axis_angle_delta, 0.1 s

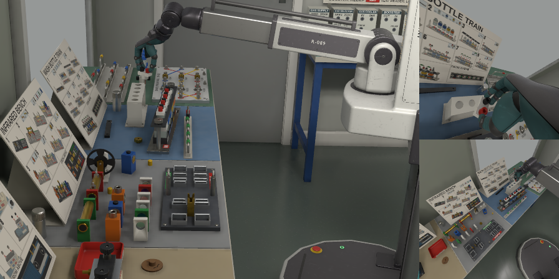R 837 56 207, 0 0 -100, 92 -40 0, 31, tips 15 23 122, 24 73 123, 6 66 122, -8 29 67, -17 31 59. Base. Camera 61 2127 849, 23 -90 -38, -96 -26 3

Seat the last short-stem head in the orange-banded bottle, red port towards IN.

position: -1.9 -2.1 -0.3; rotation: -0.03 0.01 -1.00 16.5; gripper: 1.6; thumb: 0.1 0.9 -0.2; index: -0.1 -0.6 -0.1; middle: 0.0 -0.2 -0.1; ring: 0.0 0.0 -0.2; little: 0.1 0.0 -0.1
base: 0.0 0.0 0.0
